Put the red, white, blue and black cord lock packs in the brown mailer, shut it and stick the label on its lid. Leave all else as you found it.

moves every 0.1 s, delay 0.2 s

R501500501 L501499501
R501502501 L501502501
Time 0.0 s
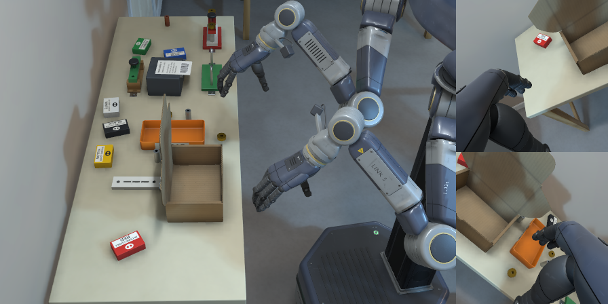C544 R511730550500600500401500484096t515488623i521606624m504606625r487607622l472604602e584725521 L530736459500600500599500516096t515512623i521394624m504394625r487393622l472396602e603729419

R501509501e499509500 L501509501e500509500
R501517501e499518500 L501517501e499518500
R501523501e500523501 L500523501e500523501
R500525501e502523501 L500524501e502523502
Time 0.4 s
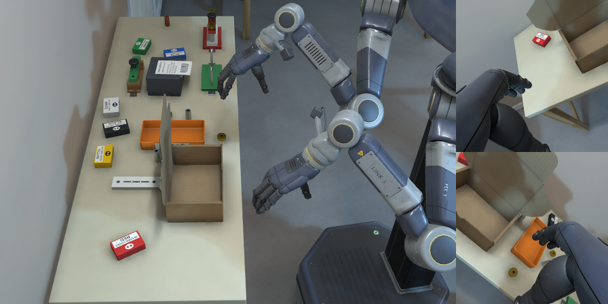C544 R511734550500600500401500484096t515488623i521606624m504606625r487607622l472604602e584729521 L530740459500600500599500516096t515512623i521394624m504394625r487393622l472396602e604733420

R501524501e502522501 L501523501e502522501
R501520501e500521500 L502520501e500521500
R501518502e498520500 L501518501e498520499
R501514502e495517498 L501514501e495517498
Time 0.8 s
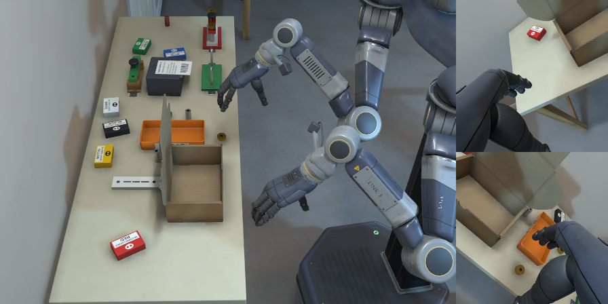C544 R511744549500600500401500484096t515488623i521606624m504606625r487607622l472604602e585739521 L530751459500600500599500516096t515512623i521394624m504394625r487393622l472396602e605743420

R501507501e496509498 Le495509498
hold
L501499502
hold
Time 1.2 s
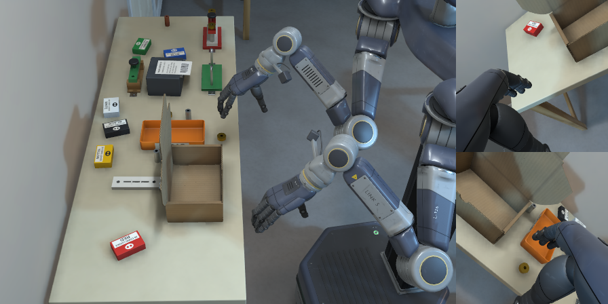C544 R511748550500600500401500484096t515488623i521606624m504606625r487607622l472604602e584744521 L530754459500600500599500516096t515512623i521394624m504394625r487393622l472396602e603747419

hold
R500500501
Re495512511
Re491524525
Re489527531
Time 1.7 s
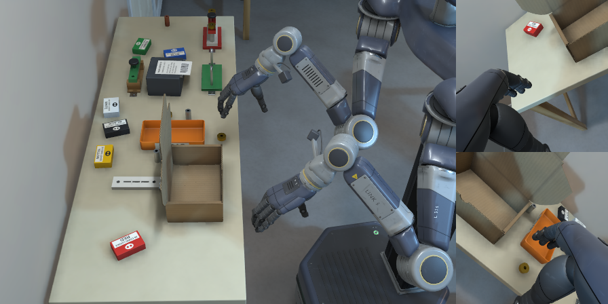C544 R511748550500600500401500484096t515488623i521606624m504606625r487607622l472604602e584744521 L530754459500600500599500516096t515512623i521394624m504394625r487393622l472396602e603748420

Re489524532
Re489521532
Re489518531
Re490515530
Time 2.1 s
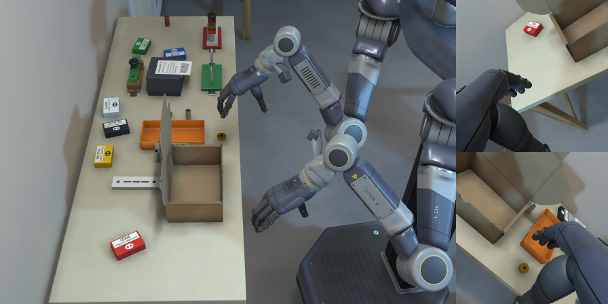C544 R511748550500600501401500484096t515488623i521606624m504606625r487607622l472604602e579756536 L530754459500600500599500516096t515512623i521394624m504394625r487393622l472396602e603748420

Re490512529
Re491510529
Re491508528
Re491507527
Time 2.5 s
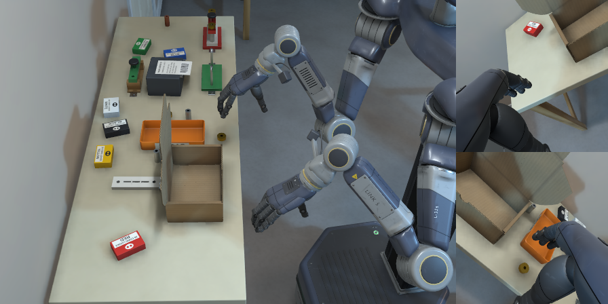C544 R511748550500600501401500484096t515488623i521606624m504606625r487607622l472604602e574762549 L530754459500600500599500516096t515512623i521394624m504394625r487393622l472396602e603748420

Re491505526
Re492504525
Re492503525
Re494501518
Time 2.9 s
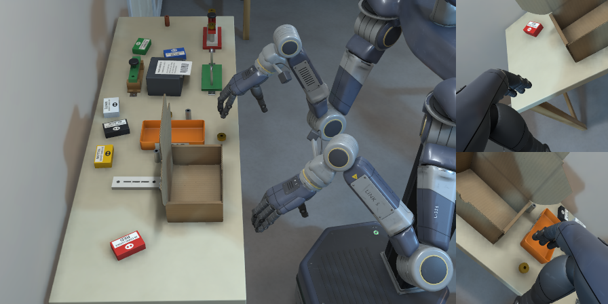C544 R511748550500600500401500484096t515488623i521606624m504606625r487607622l472604602e572764558 L530754459500600500599500516096t515512623i521394624m504394625r487393622l472396602e603748420

hold
hold
hold
L513499502t500493501i500507501m500508500r500508500l500505503
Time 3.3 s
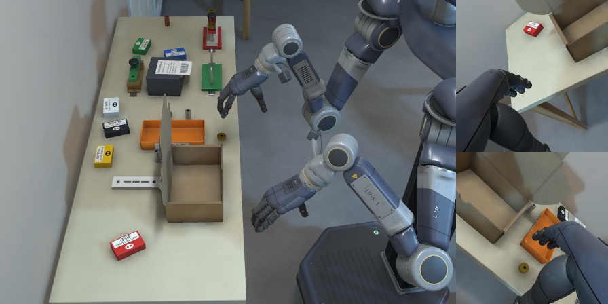C544 R511748550500600500401500484096t515488623i521606624m504606625r487607622l472604602e569765565 L530754460500600500599500516096t515512623i521394624m504394625r487393622l472396602e603748420

L524499505t500496501i500505501m500501500r500506500l500504502
L529499505t500492502i500505501m500504500r500507500l500505503
L527499505t500494500i500505500m500505500r500504500l500503502
L517499503t500495500m500505500r500505500l500503501e509502500
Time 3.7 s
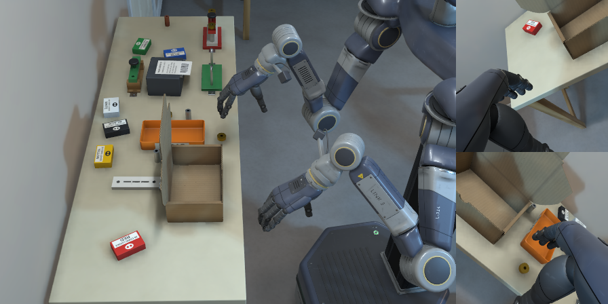C544 R511748550500600500401500484096t515488623i521606624m504606625r487607622l472604602e569765565 L537754461500600500599500516094t515507624i521400625m504397625r488399622l472401605e609750421

L506499502i500504500m500505500r500504500e502498497
L501500501t500499500i500501500m500501500
Lt500494501i500503500m500503500
Lt500498500i500501500m500501500
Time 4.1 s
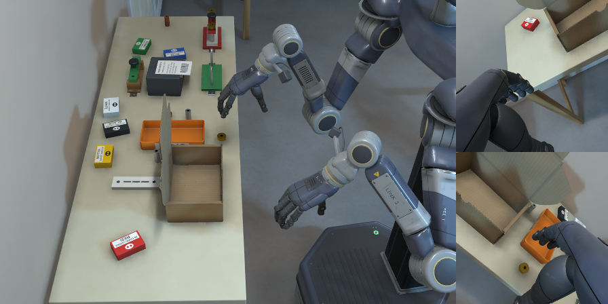C544 R511748550500600500401500484096t515488623i521606624m504606625r487607622l472604602e569765565 L543754462500600500599500516083t515502624i521405626m504403625r488405622l473407608e611751421

Lt500495500i500502500m500502500 B502496498
Lt500503499i500499500 B505490494
B509482489
B513475485
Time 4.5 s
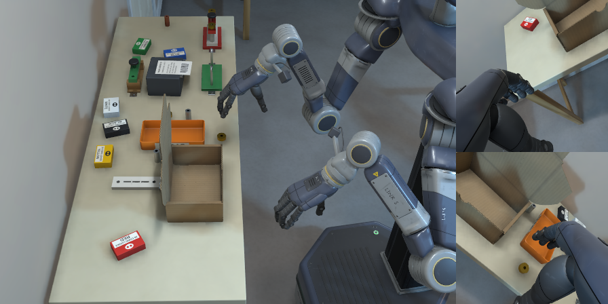C544 R511748551500600500401500484096t515488623i521606624m504606625r487607622l472604602e568765567 L542754462500600500599500516076t515497625i521407626m504405625r488405622l473408608e609751423

Lt500501500 B516467482
B519461478
B521456474
B523451471
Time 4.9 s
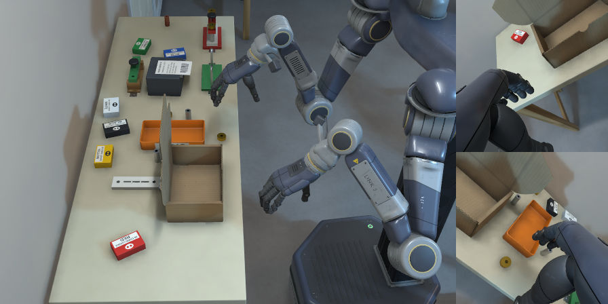C544 R504748568500600500401500489096t515488623i521606624m504606625r487607622l472604602e562765583 L531754478500600500599500511080t515501624i521406626m504405625r488405622l473408608e594751437

B525446469
B527443467
B529440465
B529438464
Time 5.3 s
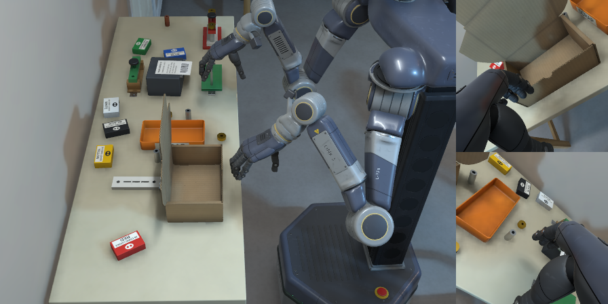C544 R495748595500600500400500497096t515488623i521606624m504606625r487607622l472604602e555765603 L515754503500600500600500503080t515500624i521406626m504405625r488405622l473408608e578751455

B530437464
B530437464
B529438464
B528439465
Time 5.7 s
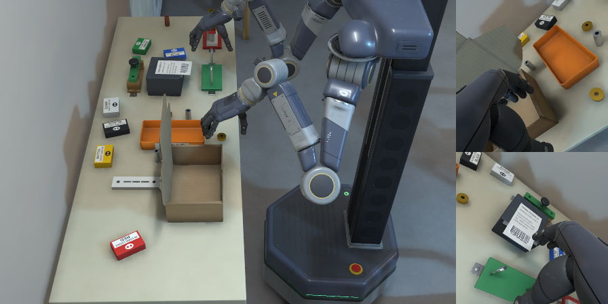C544 R486748640500600500400500509096t515488623i521606624m504606625r487607622l472604602e546765645 L494754547500600500600500491080t515500624i521406626m504405625r488405622l473408608e548751494

B527442466
B526446468
B524450471
B522454474
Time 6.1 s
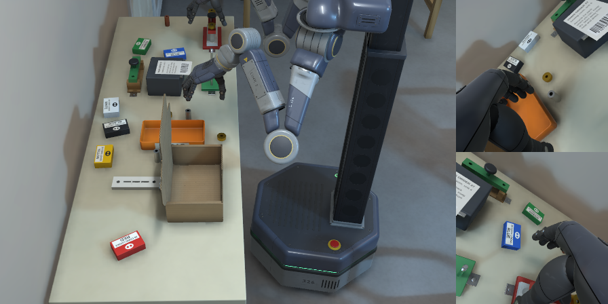C544 R483748679500600500402500520096t515488623i521606624m504606625r487607622l472604602e543765676 L481754586500600500598500480080t515500624i521406626m504405625r488405622l473408608e529751527

B519460477
B516467480
B513474484
B510480488
